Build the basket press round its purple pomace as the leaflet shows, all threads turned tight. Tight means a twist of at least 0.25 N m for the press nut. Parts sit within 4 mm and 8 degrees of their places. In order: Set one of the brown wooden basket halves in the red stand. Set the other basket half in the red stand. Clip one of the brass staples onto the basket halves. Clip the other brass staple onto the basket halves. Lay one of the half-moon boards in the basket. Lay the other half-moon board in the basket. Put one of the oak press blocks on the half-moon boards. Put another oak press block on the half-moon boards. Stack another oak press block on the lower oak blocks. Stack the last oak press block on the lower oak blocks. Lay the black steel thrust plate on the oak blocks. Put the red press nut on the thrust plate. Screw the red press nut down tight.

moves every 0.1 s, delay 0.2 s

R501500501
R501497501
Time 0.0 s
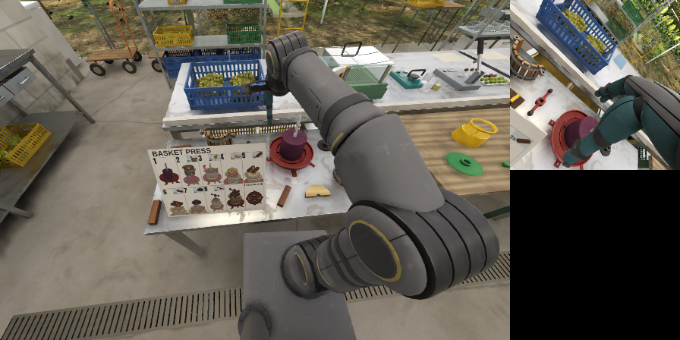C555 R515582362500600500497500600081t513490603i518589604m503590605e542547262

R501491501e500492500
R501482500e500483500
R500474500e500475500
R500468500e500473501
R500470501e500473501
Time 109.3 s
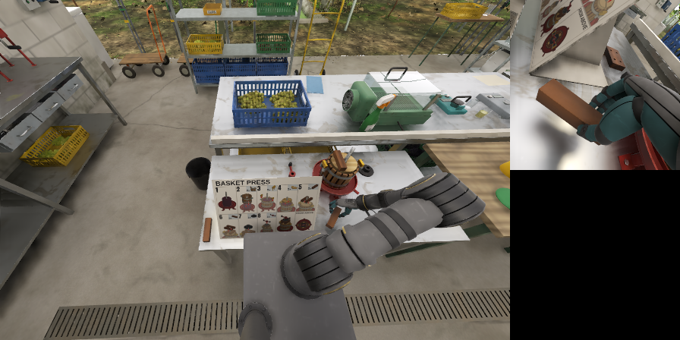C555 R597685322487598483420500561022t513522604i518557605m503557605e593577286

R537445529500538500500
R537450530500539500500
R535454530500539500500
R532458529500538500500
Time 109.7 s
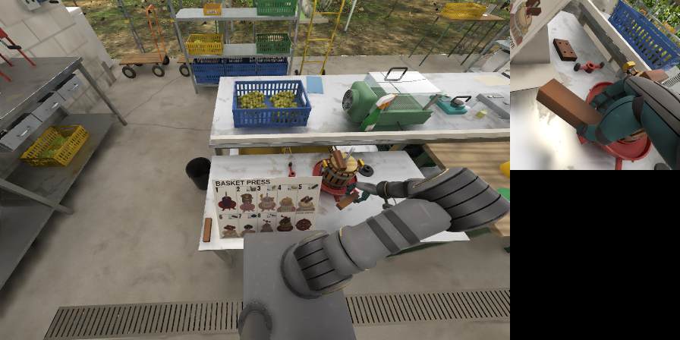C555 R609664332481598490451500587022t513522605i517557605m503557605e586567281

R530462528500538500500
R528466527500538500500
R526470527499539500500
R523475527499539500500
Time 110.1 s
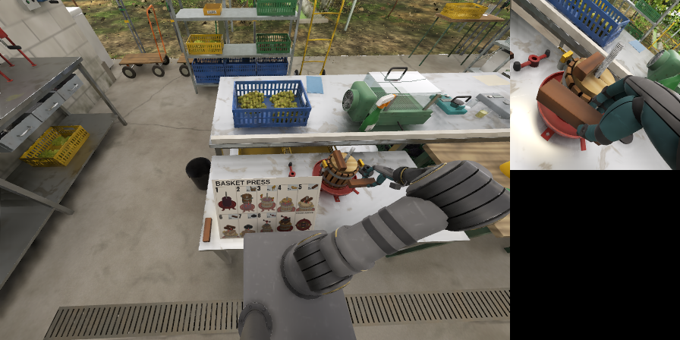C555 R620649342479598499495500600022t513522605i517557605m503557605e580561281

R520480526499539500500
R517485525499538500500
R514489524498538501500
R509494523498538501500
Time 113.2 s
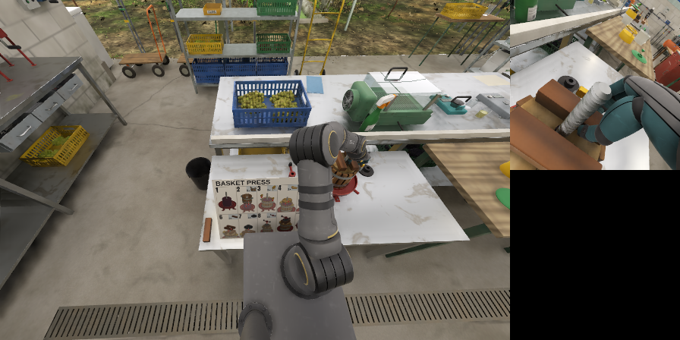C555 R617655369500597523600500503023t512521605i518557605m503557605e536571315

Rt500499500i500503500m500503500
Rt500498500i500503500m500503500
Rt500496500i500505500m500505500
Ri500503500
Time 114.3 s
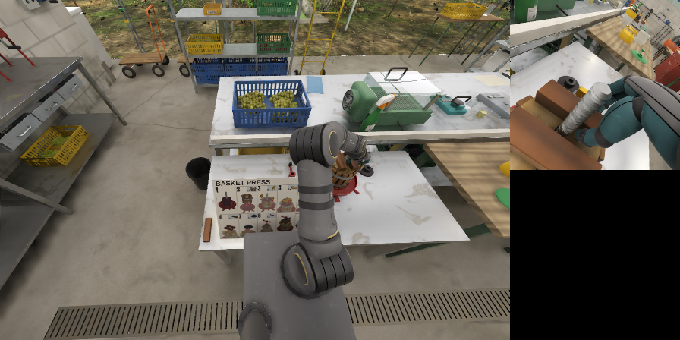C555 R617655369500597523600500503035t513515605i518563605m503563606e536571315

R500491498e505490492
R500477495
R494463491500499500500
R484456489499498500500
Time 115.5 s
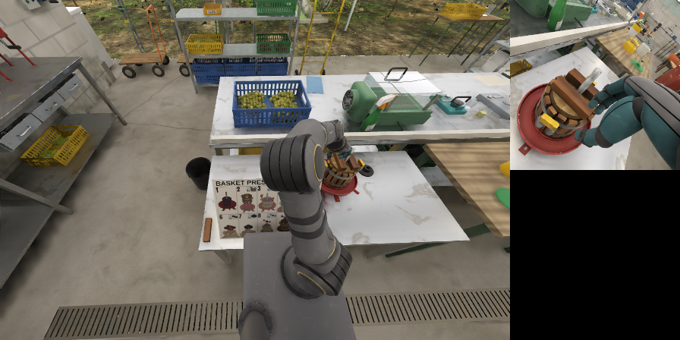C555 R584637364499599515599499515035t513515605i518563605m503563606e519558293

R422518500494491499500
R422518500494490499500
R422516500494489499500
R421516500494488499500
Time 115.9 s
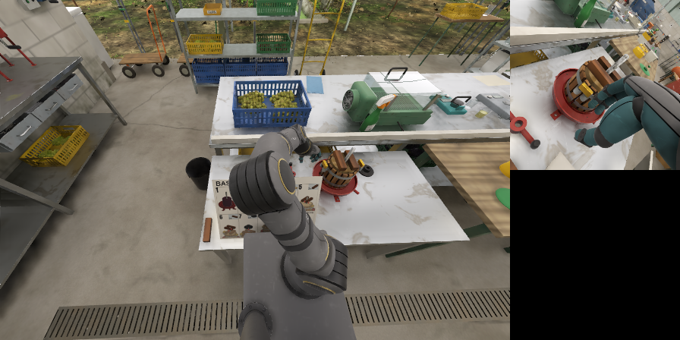C555 R556643363500600508597499526035t513515605i518563605m503563606e507561286

R422514500495487499500
R422513499495486499500
R422511499495485498500
R421510498495484498500
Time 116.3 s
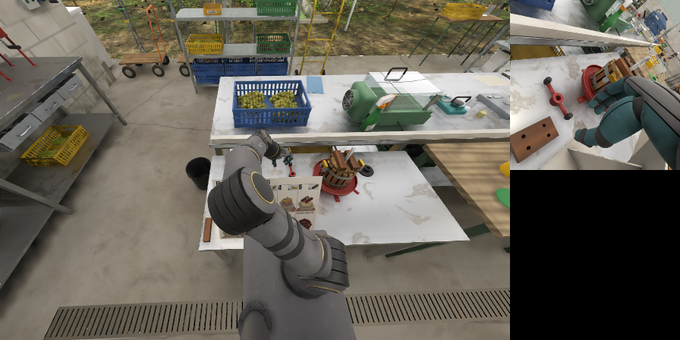C555 R529649363501600501592499539035t513515605i518563605m503563606e499566281

R421509498496482498500
R421507497496480498500
R420505496497478498500
R421503494497476498500
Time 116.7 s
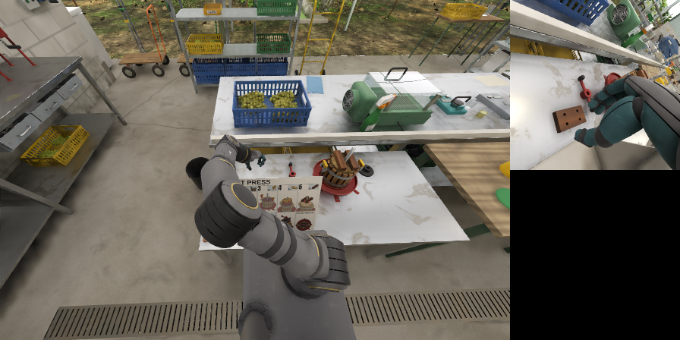C555 R501652362505600496582499557035t513515605i518563605m503563606e493571278

R422504490497474498500
R424507483497473498500
R429514473498472497500
R437521462498471497500
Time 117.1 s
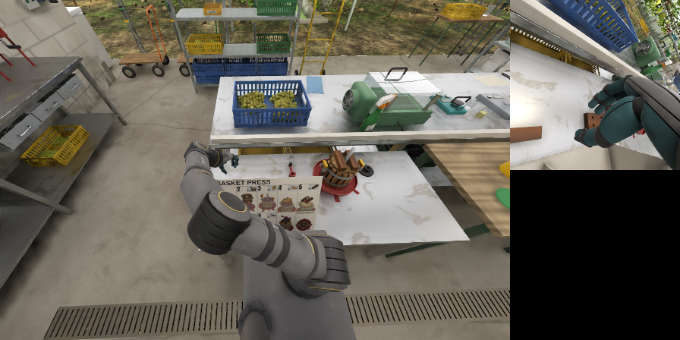C555 R473654360510599494562499578035t513515605i518563605m503563606e489576276

R451529450498472496500
R467534441498474496500
R482539435498477496500
R494541433498480496500
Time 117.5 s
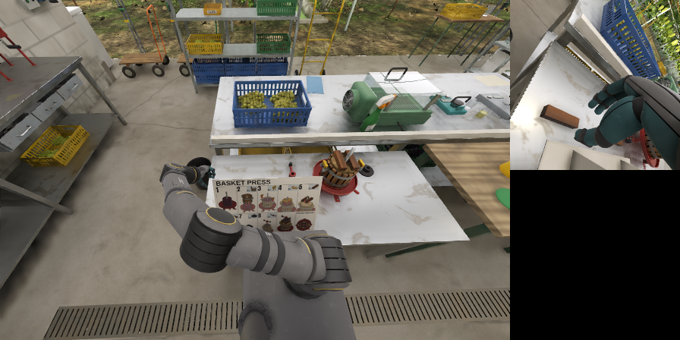C555 R452662346516599496532499595035t513515605i518563605m503563606e485581270

R500543434499482496500
R503543435499484496500e501513457
R503542445499486496500e500515466
R503538457499490497500e499513480
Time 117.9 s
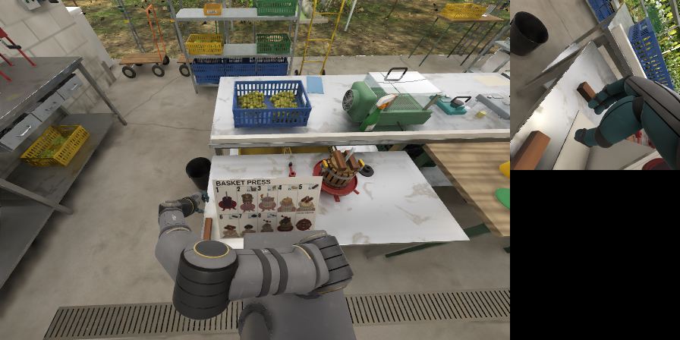C555 R449676323522598499508499600035t513515605i518563605m503563606e485582256

R502528474499494498500e498509494
Re499504498
R501504497500499500500
R501500500
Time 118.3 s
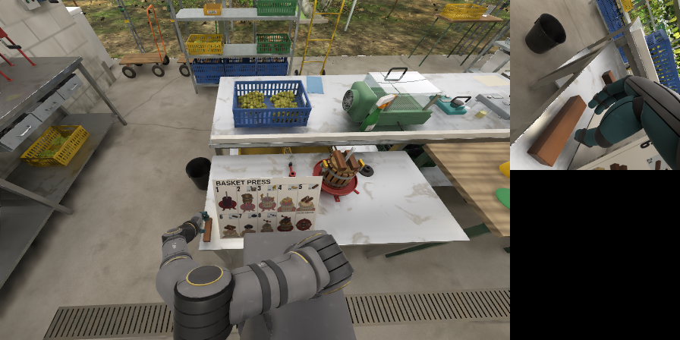C555 R450688309525597501496500600035t513515605i518563605m503563606e485586247

hold
hold
Rt500498500i500504500m500501500
Rt500486501i500517499m500510500
Rt499470497i500533493m500525497
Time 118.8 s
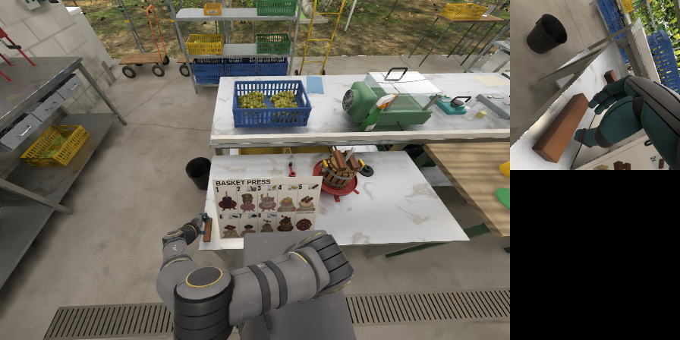C555 R450689308525597502496499600035t513515605i518563605m503563606e485587247

Rt500461488i500536489m500538490
Rt500467484i500530486m500534487
Rt500480486i500518489
Rt500491492m500512493
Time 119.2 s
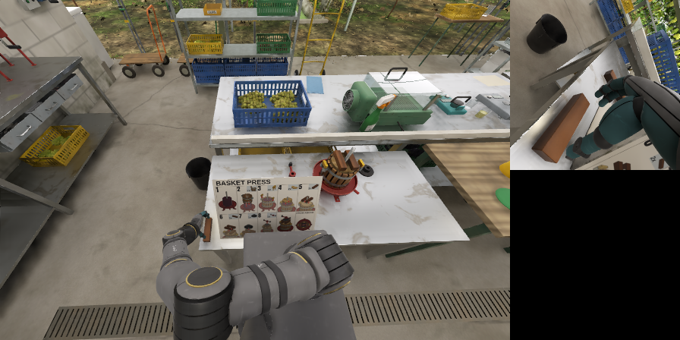C555 R450689308525597502496500600081t512489603i518592601m503586603e485587247

hold
Rt501499499i500499500m501503498
R501508501t501500500i500499500
R501520501
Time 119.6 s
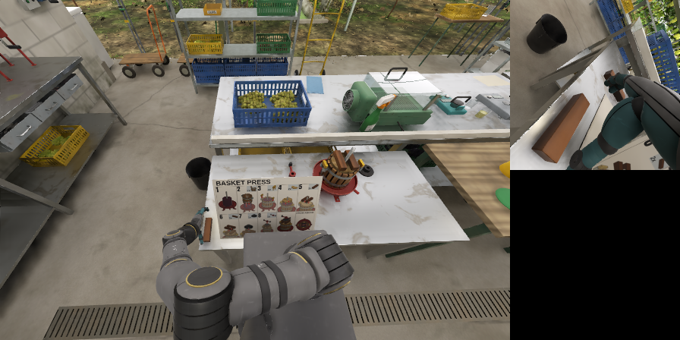C555 R450689308525597502496500600081t512469590i518610590m503609592e485587247

R501529500
R500530500
R501522500
R501512501
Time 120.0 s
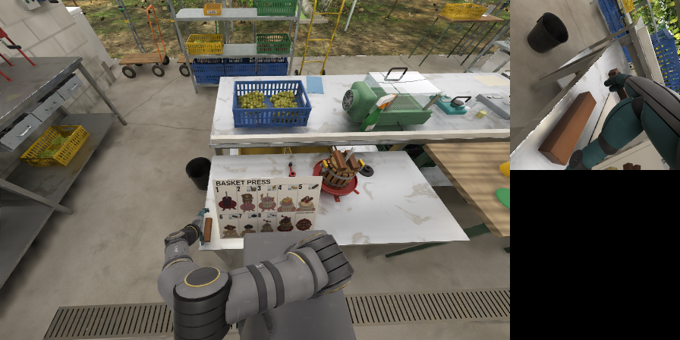C555 R450694308525597502496499600081t513469590i518609590m504610591e483591247

hold
hold
hold
Rt499503503i500498503m500497503
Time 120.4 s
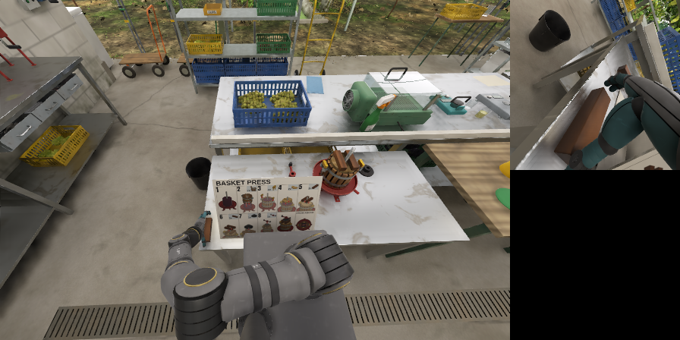C555 R450700308525597502496499600081t513469590i518609590m504610591e481595247

Rt499505504i500496504m500495504
Rm500495504
Ri500494504m500495504
Rt500502502i500495504m500495504
Ri500495504m500495504
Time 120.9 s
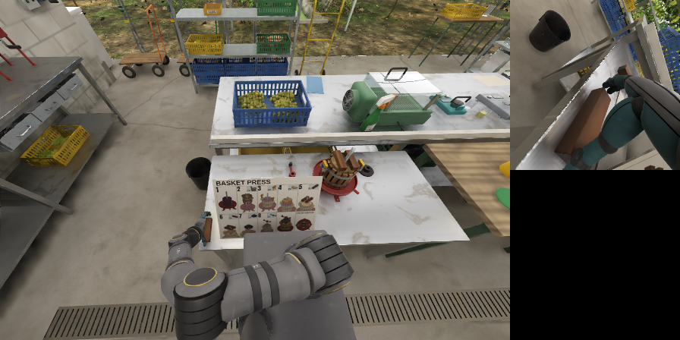C555 R450700308525597502496500600081t512473593i518605594m504605595e481595247

Rt500502501i500496503m500495503
Rt500503502i500494504m500495504
Ri500499500m500495503
Rt500498499m500495503
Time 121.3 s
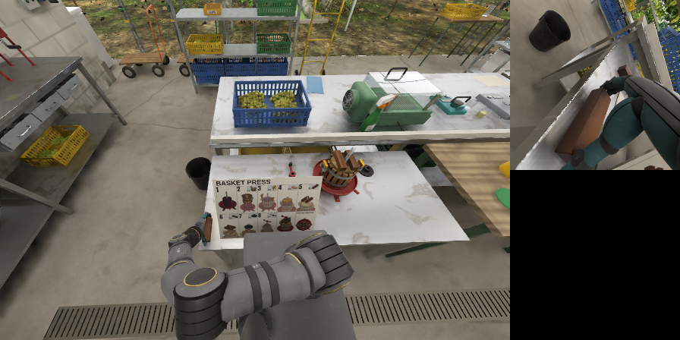C555 R450700308525597502496499600081t513475595i518600598m504600600e481595247

Rt500497498
Rt500505502i500493503m500497500
Rt500513506i500488505m500494500
Rt501518508i500485506m500492501
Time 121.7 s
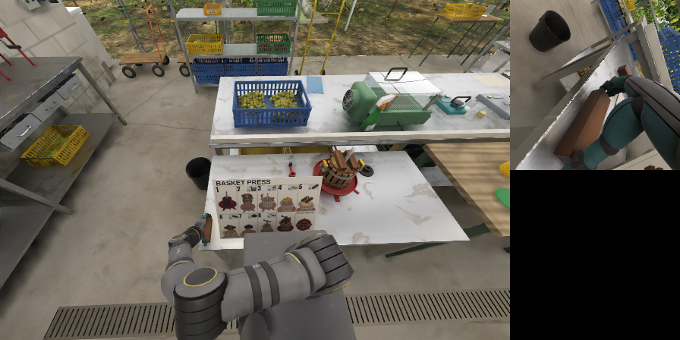C555 R450700308525597502496499600081t513474594i518599598m504595603e481595247

R501497501m500491502
R501490503t500515506i500486505m500490503
R501480507
R500472520500501500500
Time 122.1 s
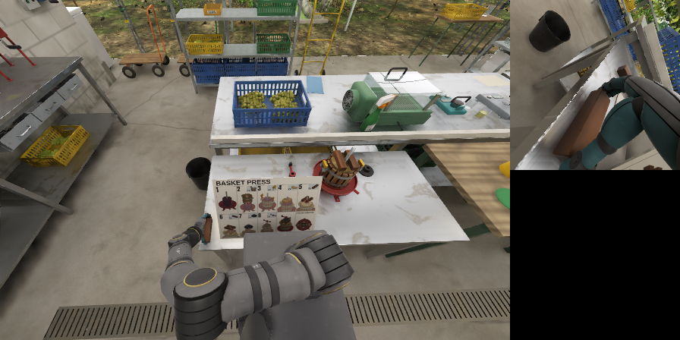C555 R450700308525597502496499600081t514480598i518595600m504594602e482595247

R501467535500503500500
R500463551500504500500
R501460562500505500500
R501458568500505500500t498514504
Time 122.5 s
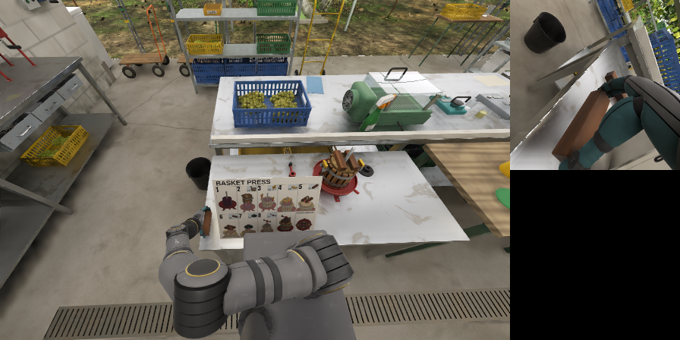C555 R450690316525597501498499600081t514480598i518595600m504594603e482590250

R502458571500505500500
R506459571500506500500
R513460570500507500500
R525462566500509500500t498512504m500489501
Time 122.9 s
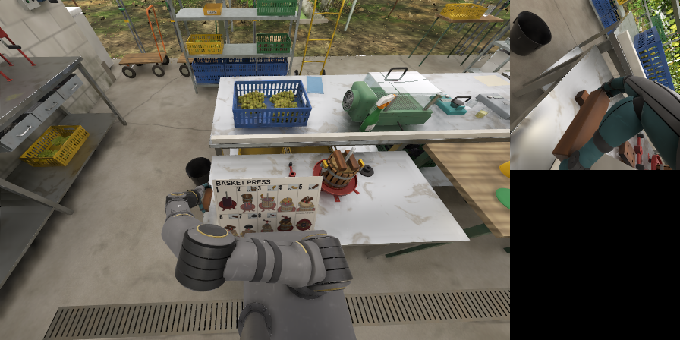C555 R450676339526597499504500600081t513481598i518595600m504594603e483584264

R536464562500510500500
R547468557501511500500
R556472552501512500500
R563475545501513500500
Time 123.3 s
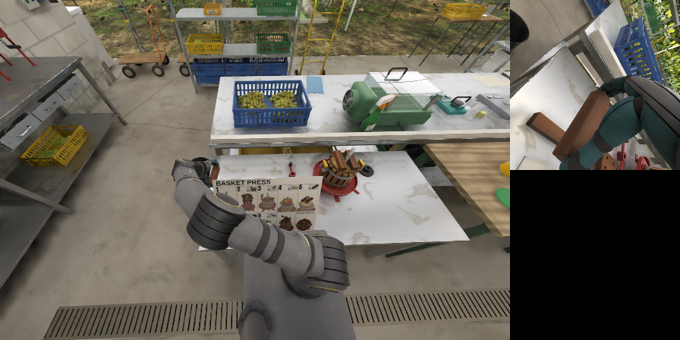C555 R459663361526597496515500599081t513480598i518595600m504594603e486582279

R569479539500514500500t498511504m501489502
R572482534500514500500
R574484531500514500500
R576486527500514500500
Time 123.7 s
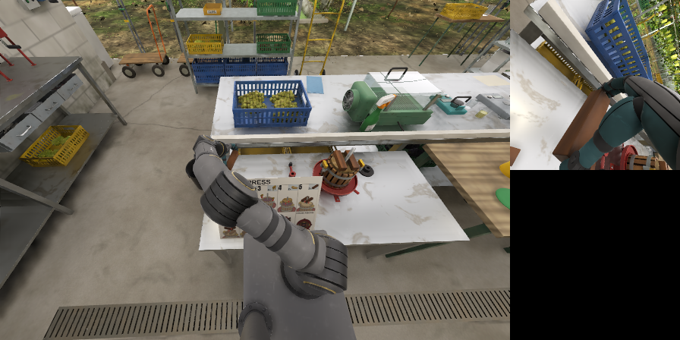C555 R481655377525597493530500595081t513480598i518595600m504594603e492577288

R577487525500514500500
R579489522500514500500
R579490520500514500500
R580491518500514499500
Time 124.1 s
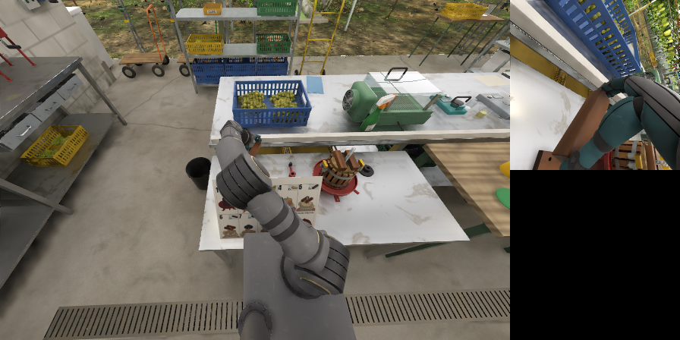C555 R507650386523597489546500589081t513480598i518595601m504594603e499574295

R580492516500514499500t498511503i499487504m500489502
R580492515500515499500
R580492514500516500500
R581492513500517500500
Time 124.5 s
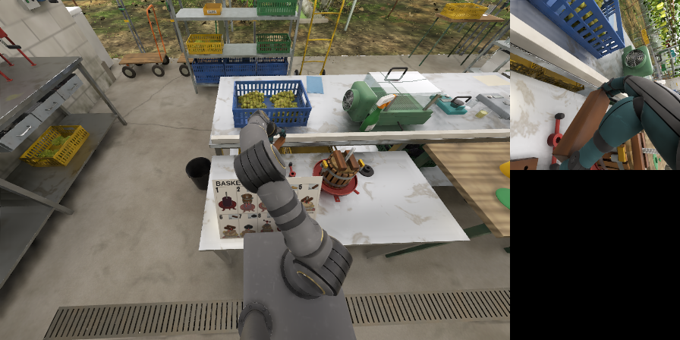C555 R534647392521597485560500580081t513480598i518595601m504594603e507572302

R581492511500518500500
R581493507501520500500t498508503i499486504m500487502
R581494503501522500500
R581495496500525500500
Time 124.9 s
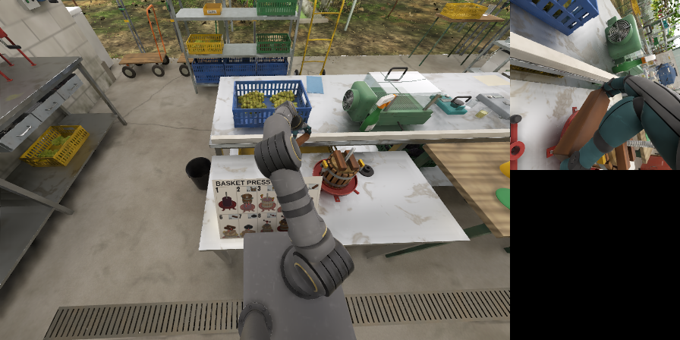C555 R562645396517597480576500566081t513481598i518595600m504594603e517575312

R580496489500527500500
R575498478500531500500
R568500470500533500500
R556502468500531500500
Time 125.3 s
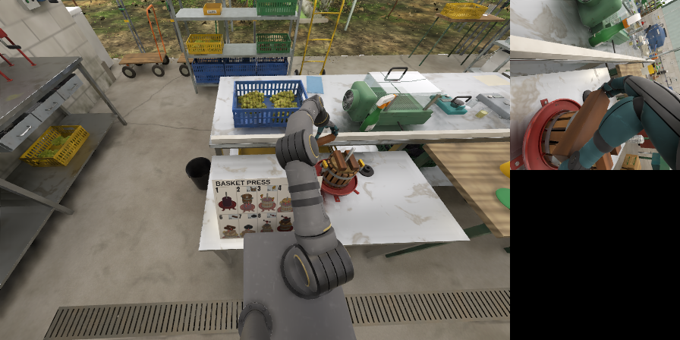C555 R589643394510597476592500540081t513480598i518594601m504593603e530581320

R543503473500525500500
R526502484500515500500
hold
hold
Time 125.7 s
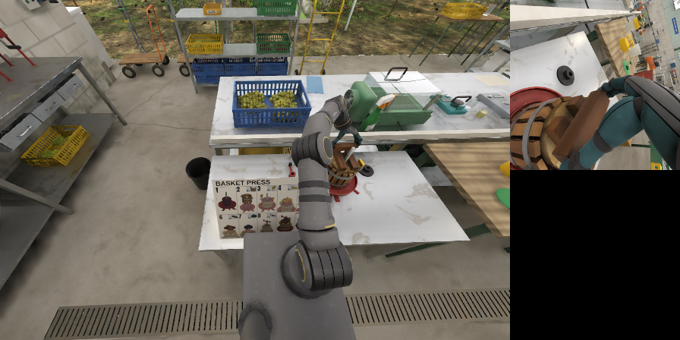C555 R608644383501597474600500506081t513480598i518594601m504593603e541586324

hold
R501506497500498499500
R502511495500497498500
R502515494
R501513496
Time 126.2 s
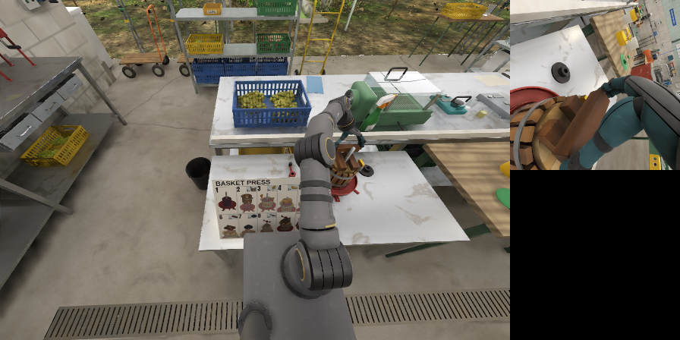C555 R610645382501597474600500503081t513480598i518594601m504593603e543587324

R501509498
hold
hold
hold
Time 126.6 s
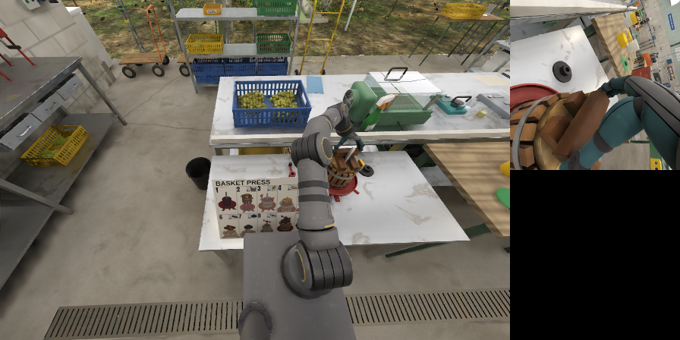C555 R610649381503597474600499505081t513480598i518594601m504593603e541587325

R500500500t502507503i499490504m500491502
Rt499502501i500497501m500497501
Rt499500500i500500499m500501500
Rt498499499i500501499m500501499
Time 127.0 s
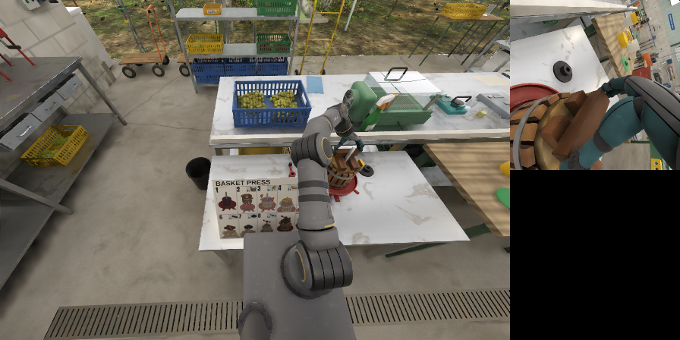C555 R610650381503597474600499505081t514479598i518595600m504594604e541587325

Rt499498498i500501499m500501498
Rt499497498i500501499m500501498
Rt499495496i500505496m500507495
Rt500494495i500508494m500510492
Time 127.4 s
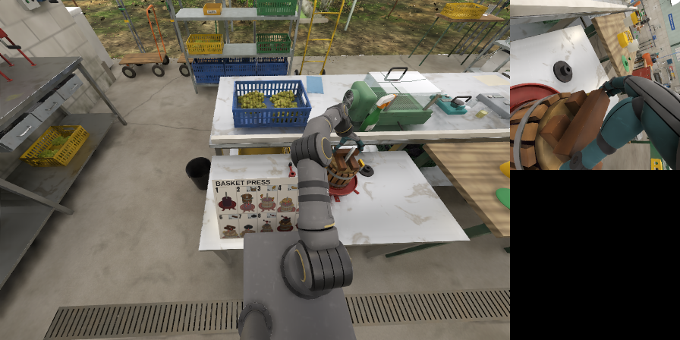C555 R610650381502597474600499505081t512477597i518598599m504596602e541587325

Rt501497497i500507496m500508495
Rt501501500i500502499m499503498
Ri500500501
hold
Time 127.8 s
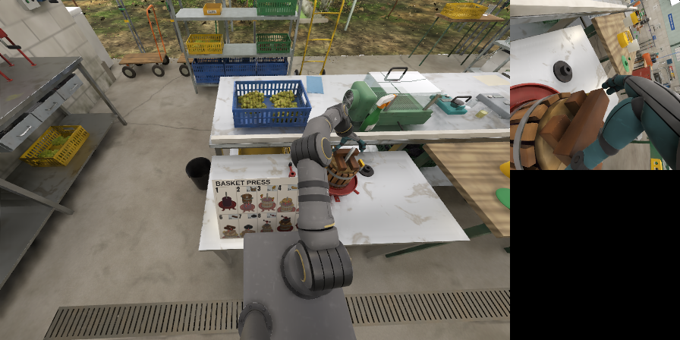C555 R610650381503597474600499505081t513473593i518605594m504605596e541587325

Rt500501501
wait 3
R500487503t500495496i500505496m500505496
R497475506500498500500
R488465508501492500500t500496496
R476464506501484500500
R461468503502474500500
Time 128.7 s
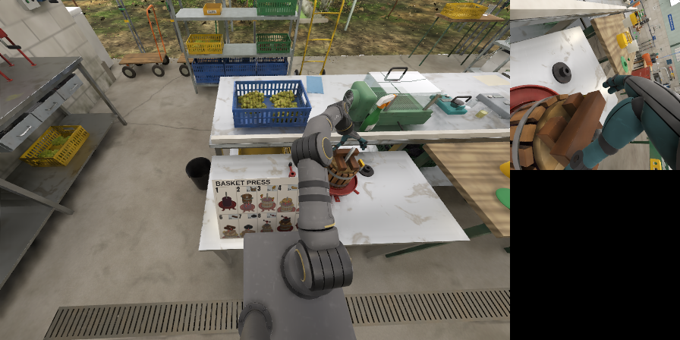C555 R610646382503597474600499506081t513471592i518608592m503608593e541586324

R451474500502467501500
R446481497502463502500e468454456
R444486496502462503500
R444489495502462503500
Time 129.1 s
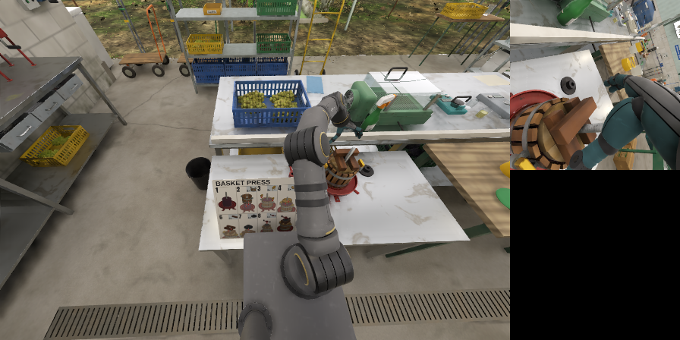C555 R599635384509597478595498531081t513470590i518609591m503610592e533574316

R444491495502462503500
R444494495502461503500
R443496496501461504500
R441499497501461504500
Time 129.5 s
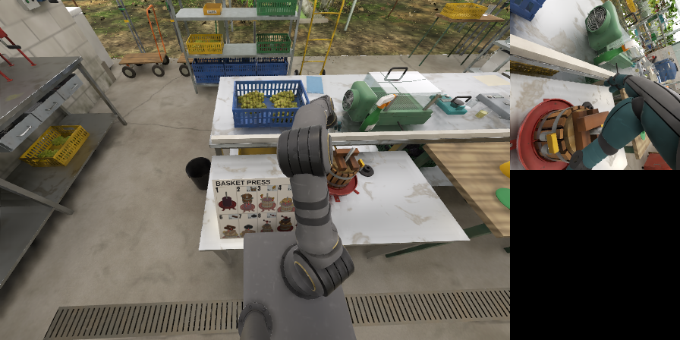C555 R579631383515598486571499571081t513470590i518609591m503610592e527559300

R439502498501462505500
R437506500500462505500
R434509502500462506500
R432514504499462506500
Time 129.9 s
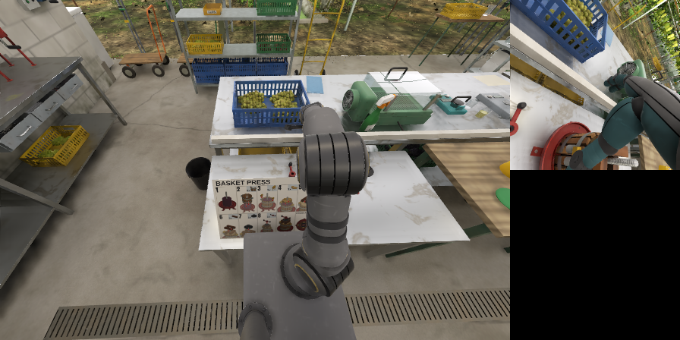C555 R559630382515599495531500595081t513470590i518609591m503610592e532552288

R430519506499463507500
R429525507498465507500
R429529508497466508500
R430533505496466508500
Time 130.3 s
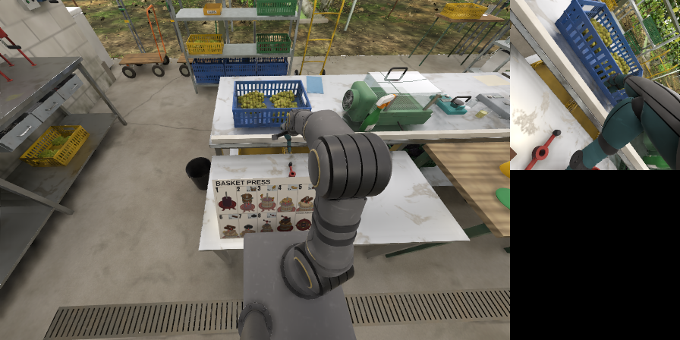C555 R535635383511599500485501599081t513470590i518609591m503610592e536551288

R431536501496465507500
R434540494496465507500
R436543488496464506500
R441545480495464506500
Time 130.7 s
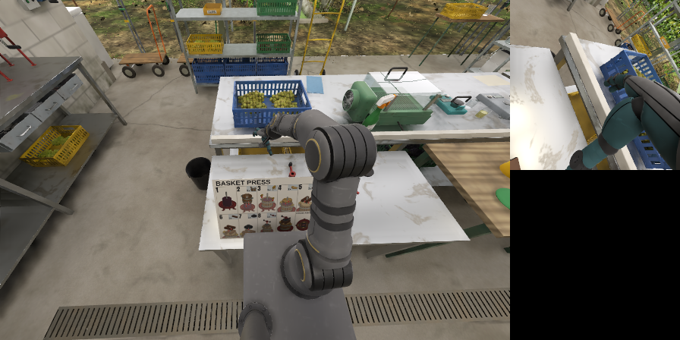C555 R510645384504600499446503584081t513470590i518609591m503610592e538557299

R445547473495464505500e499535536
R450549466495464505500e496536532
R453550462496465504500
R457551461497466503500
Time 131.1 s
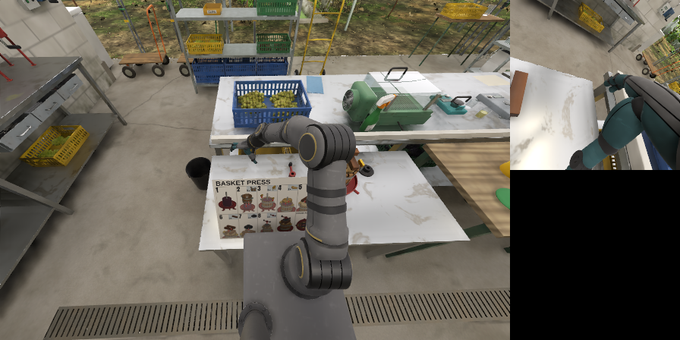C555 R489661378499600495416502553081t513470590i518609591m503610592e540567312

R461551463497469502500
R469547470497475502500
R479540479498483501500
R489525489499491501500
